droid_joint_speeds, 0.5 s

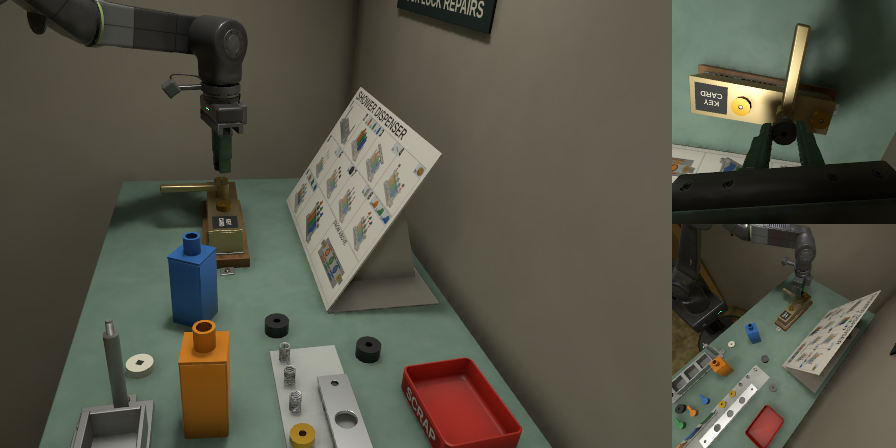R joints -39 48 51 0 82 -156, 595 346 138, -1 0 -100, -25 97 0, 27. Torso joints 409. Camera 551 -613 498, 25 86 -45, 97 -24 8

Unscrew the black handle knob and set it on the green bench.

[0.14, 0.05, -0.08, -0.01, 0.03, 1.68, 1.00, 0.000]
